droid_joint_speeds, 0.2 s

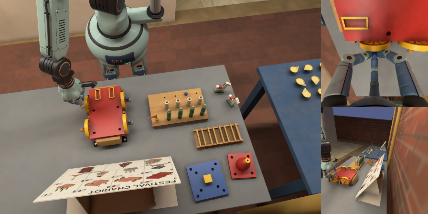R joints 27 17 124 8 31 -3, 331 -180 99, 0 0 -100, 86 -50 0, 9, tips 0 -14 146, 14 7 146, -7 4 143. Torso joints 261. Base. Camera 854 90 968, -45 7 -89, 16 99 -1

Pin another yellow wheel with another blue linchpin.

[-0.01, 0.06, 0.01, 0.01, -0.07, -0.01, 1.00, 0.000, 0.000, 0.000, 0.000, 0.000, 0.000, 0.000, 0.000, 0.000, 0.000, 0.000, 0.000, 0.00]
